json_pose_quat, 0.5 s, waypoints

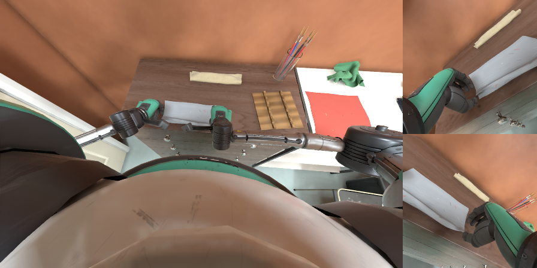R 347 -4 206, 16 1 -99, 99 4 16, 23, tips 15 28 124, 21 65 126, 4 65 125, -12 66 122, -28 68 110. L 337 236 207, 14 1 -99, -99 -3 -14, 22, tips 15 -28 124, 21 -66 125, 4 -65 125, -13 -66 122, -28 -68 109. Base. Head 9 66. Camera 72 9 720, 38 6 -92, 15 -99 0
{"right": {"position": [0.347, -0.004, 0.206], "rotation": [0.055, 0.691, 0.718, 0.057], "gripper": 0.023, "thumb": [0.015, 0.028, 0.124], "index": [0.021, 0.065, 0.126], "middle": [0.004, 0.065, 0.125], "ring": [-0.012, 0.066, 0.122], "little": [-0.028, 0.068, 0.110]}, "left": {"position": [0.337, 0.236, 0.207], "rotation": [0.051, -0.715, 0.695, -0.047], "gripper": 0.022, "thumb": [0.015, -0.028, 0.124], "index": [0.021, -0.066, 0.125], "middle": [0.004, -0.065, 0.125], "ring": [-0.013, -0.066, 0.122], "little": [-0.028, -0.068, 0.109]}, "base": [0.000, 0.000, 0.000], "head": [0.150, 1.148]}

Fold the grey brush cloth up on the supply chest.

{"right": {"position": [0.347, -0.004, 0.208], "rotation": [0.052, 0.675, 0.734, 0.055], "gripper": 0.035, "thumb": [0.015, 0.020, 0.124], "index": [0.021, 0.074, 0.126], "middle": [0.004, 0.074, 0.125], "ring": [-0.012, 0.075, 0.122], "little": [-0.028, 0.076, 0.110]}, "left": {"position": [0.340, 0.237, 0.209], "rotation": [0.044, -0.702, 0.710, -0.045], "gripper": 0.037, "thumb": [0.015, -0.019, 0.124], "index": [0.021, -0.075, 0.125], "middle": [0.004, -0.074, 0.125], "ring": [-0.013, -0.075, 0.122], "little": [-0.028, -0.077, 0.109]}, "head": [0.147, 1.147]}
